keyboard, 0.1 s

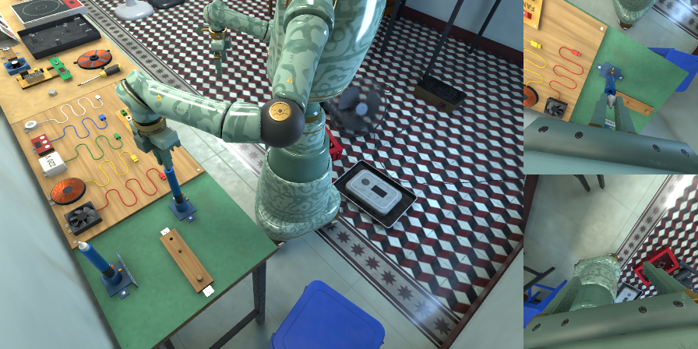R -170 753 1208, 0 100 0, 8 0 100, 110. L -245 602 525, 0 100 0, 80 0 -60, 15. Base. Camera 1625, 0 78 63, 100 0 0

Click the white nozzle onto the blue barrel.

L> x14
